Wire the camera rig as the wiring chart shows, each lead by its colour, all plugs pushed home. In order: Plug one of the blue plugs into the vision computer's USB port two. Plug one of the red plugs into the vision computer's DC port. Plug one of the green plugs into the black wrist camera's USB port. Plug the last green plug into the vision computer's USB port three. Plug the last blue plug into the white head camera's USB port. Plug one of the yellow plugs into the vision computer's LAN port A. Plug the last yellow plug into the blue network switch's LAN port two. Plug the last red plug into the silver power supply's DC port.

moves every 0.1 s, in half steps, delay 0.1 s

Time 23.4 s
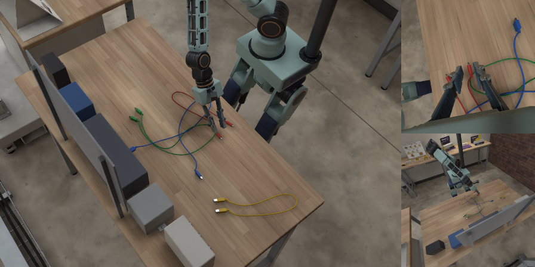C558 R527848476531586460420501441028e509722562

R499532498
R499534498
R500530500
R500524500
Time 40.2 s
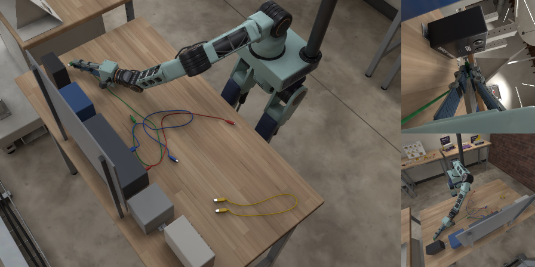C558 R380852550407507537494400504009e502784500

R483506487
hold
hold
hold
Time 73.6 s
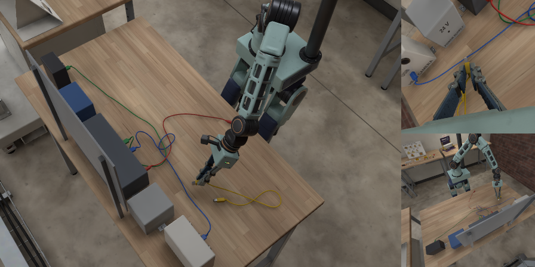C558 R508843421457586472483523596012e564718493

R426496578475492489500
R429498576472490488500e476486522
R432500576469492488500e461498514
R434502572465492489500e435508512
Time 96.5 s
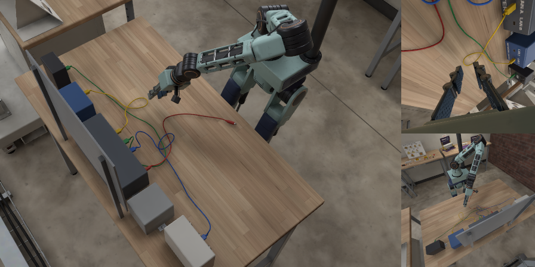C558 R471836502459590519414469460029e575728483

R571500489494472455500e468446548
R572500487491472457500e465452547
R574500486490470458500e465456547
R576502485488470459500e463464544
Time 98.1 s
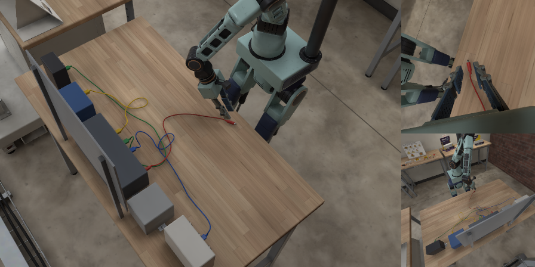C558 R538847490548586483465501406029e551713503

hold
hold
R498502501
R500512500500502500500e485502503
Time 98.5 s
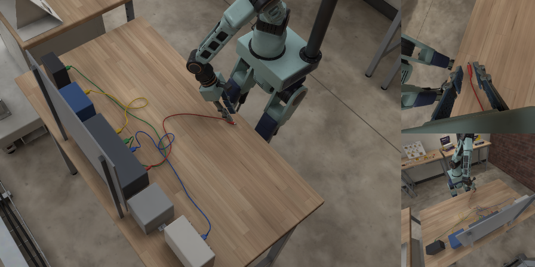C558 R539848490548586482465500406029e550713503

R502524499500504500500e471504508
R500532500500504500500e463508510
R500532500500504500500e459508515
R500528500e462508515
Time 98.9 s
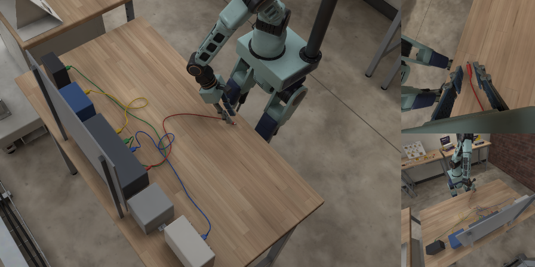C558 R539853490548586481463500407029e543715505

R500524500e468506511
Re482504506
hold
R500500500
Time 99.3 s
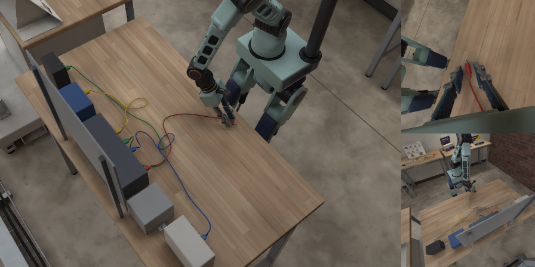C558 R539857490548586481462500407029e538716507

R500500500501500502471
hold
R500500500
hold
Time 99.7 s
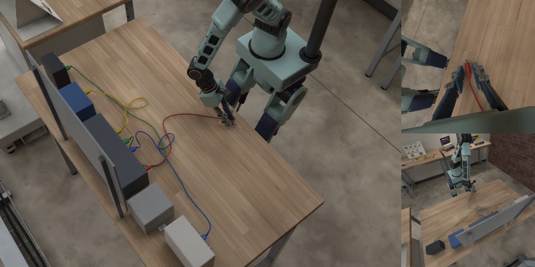C558 R539857490547586481462501407013e539715507

hold
hold
hold
hold
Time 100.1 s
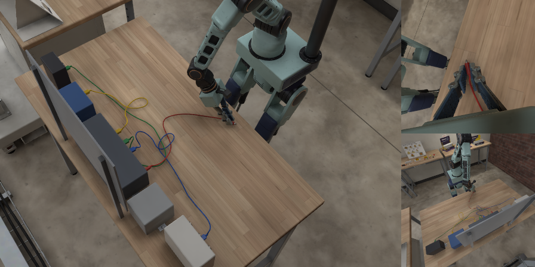C558 R539857490547586481462501407011e539715507

R494472492501506502500
R489446481502512503500
R480442462506524508500
R469452443508536511500
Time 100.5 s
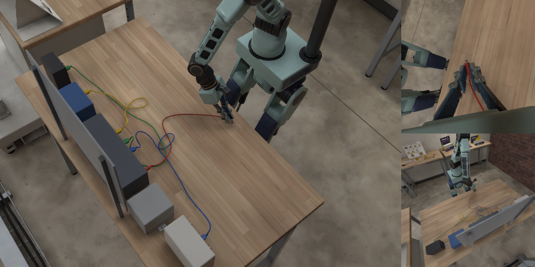C558 R537849486542588479453501412011e546709512

R463466431509544513500
R463478431507548513500
R462486434504550512500
R462488434504550512500
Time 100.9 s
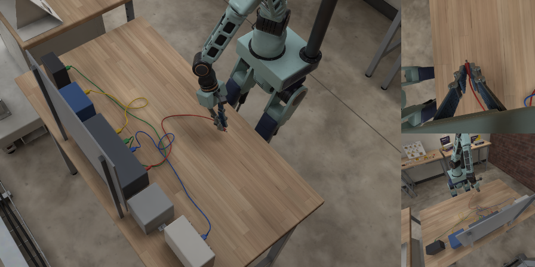C558 R528843471526593473426501433011e554706513

R465492434504552512500e534500485
R466494436501552512500e533502481
R467496437499552508500e529506479
R466496439496554508500e530508476
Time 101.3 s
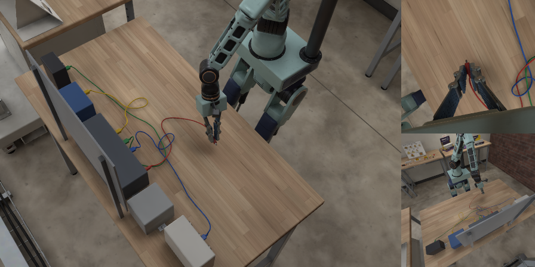C558 R521842457507595469406496467011e561706509

R468498439496554508500e529512472
R467496437495554506500e531516468
R464496437494554505500
R466498436491552504500
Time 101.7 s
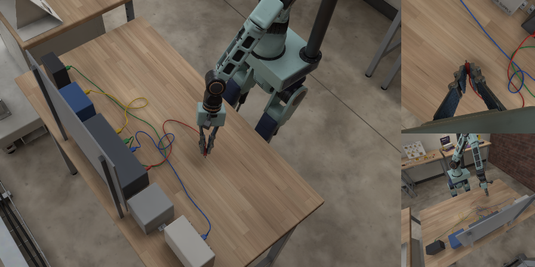C558 R513842443490594467401492507011e568710501

R466498436490550503500
R465498434490552503500
R464498432488550501500
R463500431487548499500
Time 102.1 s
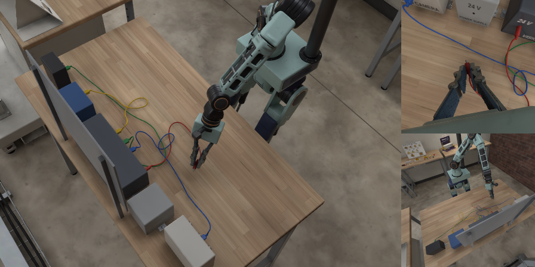C558 R505842429476592468411492545011e576720490

R458504432486546501500
R456510433486544501500e530574442
R456520438487540499500
R457528447487532499500
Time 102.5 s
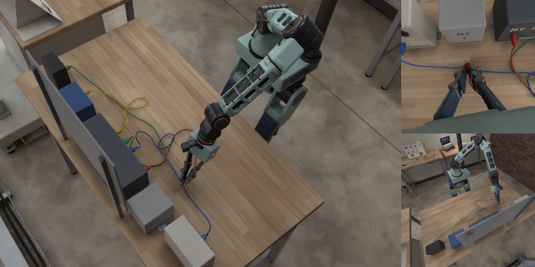C558 R496844415466589470431498572011e582736477

R458524459490520500500
R463514470494510499500
R477508485497504500500
hold
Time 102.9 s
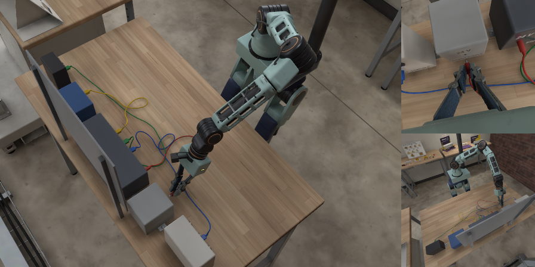C558 R488848408463588470438501579011e578744472

hold
hold
hold
R496498495501502502500
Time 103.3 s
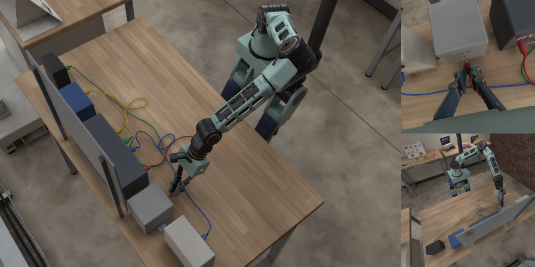C558 R488848408463588470438501579011e578744472

R493496493
R493498493
R491500494
R490500493
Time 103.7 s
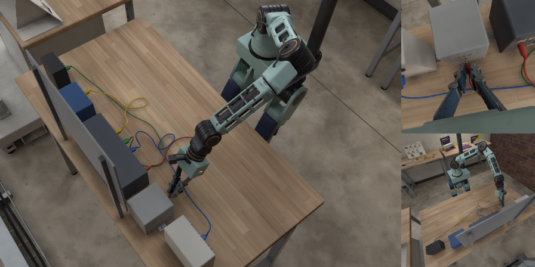C558 R487848406462588470439501579011e578746471

R490500493
hold
R495500496
hold
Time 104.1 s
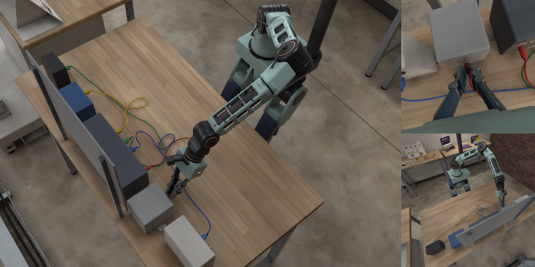C558 R486848406463588471439501579011e577747471

hold
R491500494
R487500492
R483500490
R482500488
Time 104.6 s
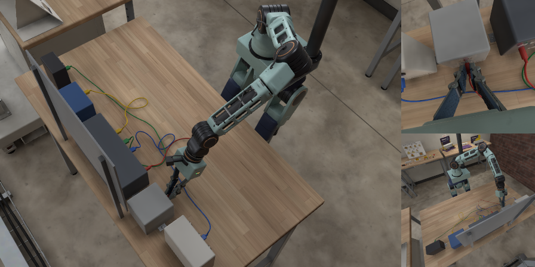C558 R485848405463588471439501579011e576748471

hold
hold
R496498498
R504498502
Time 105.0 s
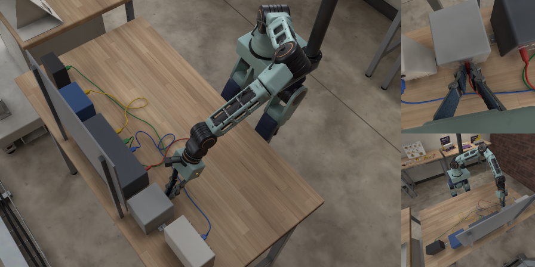C558 R485848405463588471439501579011e575748470

R505498504
R505498504
R505498504
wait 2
R501498502
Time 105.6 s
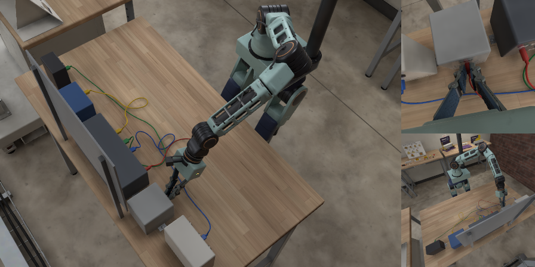C558 R485848405462587470439501579011e576747471

R496498498
R492498496
R488498494
hold
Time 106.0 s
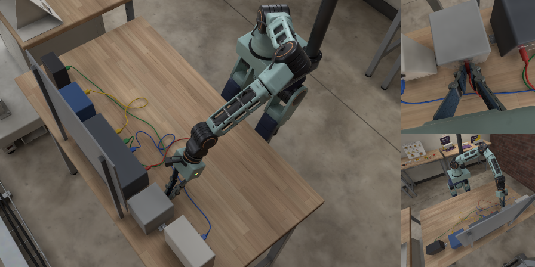C558 R485848405463588471439501579011e575748470

R487500492
hold
hold
R492498496e506504498
R496498498
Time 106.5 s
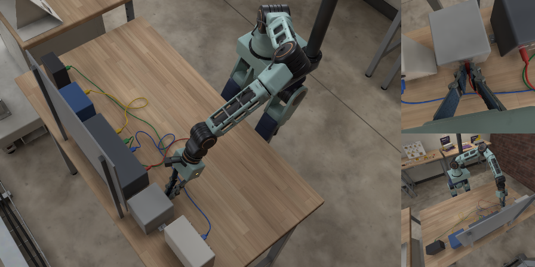C558 R485848405464589471439501579011e575748470

R500498500
R501498502
hold
hold
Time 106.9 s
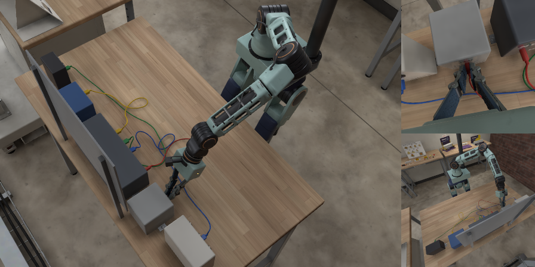C558 R485848405462588470439501579011e576748470

R501498502500500500517
hold
hold
hold
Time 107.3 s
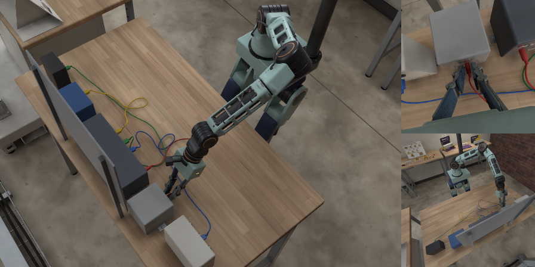C558 R485847405462588470439501579028e576748471

hold
hold
R503496500
R505490504
R510476507
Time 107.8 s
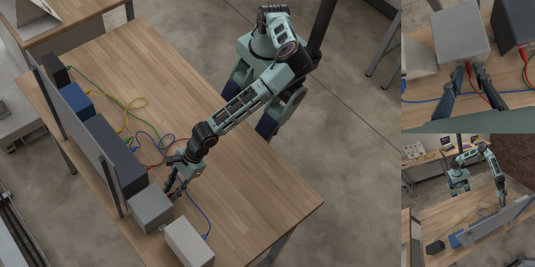C558 R485847405462588470439501579028e577747471

R514462512
R513466511
R506484505
hold
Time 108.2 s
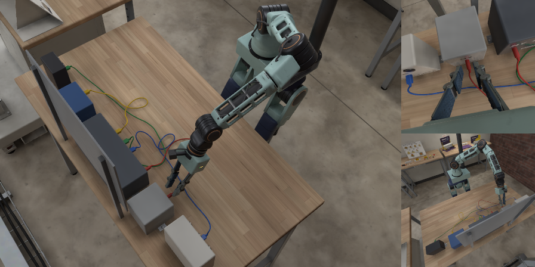C558 R488840407462588470439501579028e580742473

R499500498
hold
hold
R510478510500498500532
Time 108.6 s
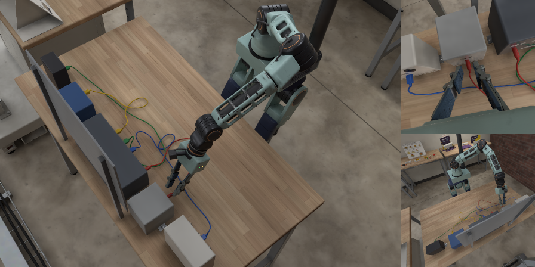C558 R488840407462588470439501579028e580742473

R519456523500494500500
R529446548500486500500
R536454568500480500500e510414562
R541468581500476500500e499410574
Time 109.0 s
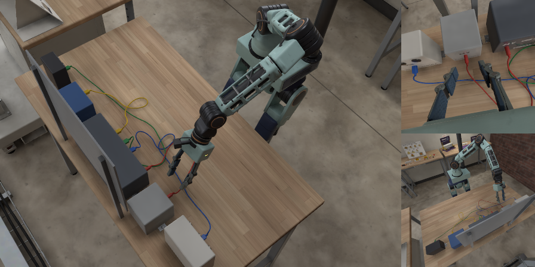C558 R494830416465587466431501573060e583727483

R540482587502474499500e481412583
R541488591502474499500e469416591
R540486590500476500500e470424595
R541480577501480502500e483440589
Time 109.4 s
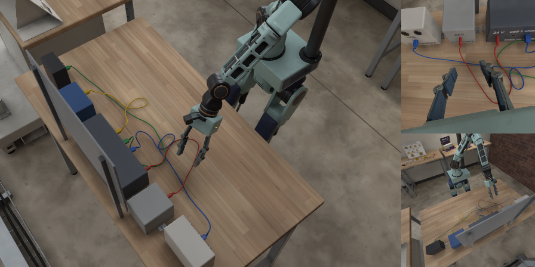C558 R503826435472587459419501558060e577709503

R539476561501484502500e494454578
R523484532502490499500e502478543
hold
hold
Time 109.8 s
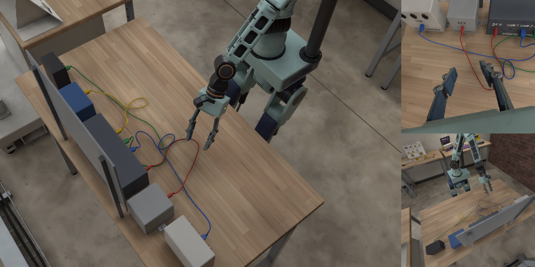C558 R508822444475586457414500551060e576702515

hold
R500500500
hold
hold
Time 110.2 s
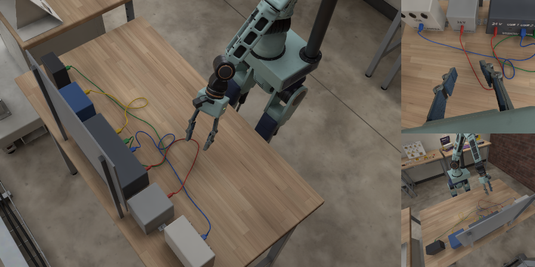C558 R508823444475587457414500551060e576703514

hold
hold
hold
hold
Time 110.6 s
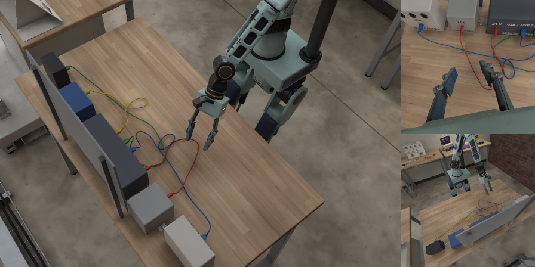C558 R508823444475587457414500551060e576703514

hold
hold
hold
hold
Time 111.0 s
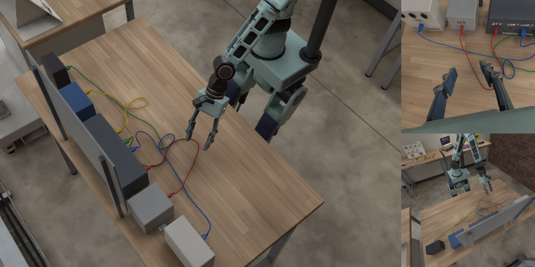C558 R508823444475587457414500551060e576703514

done
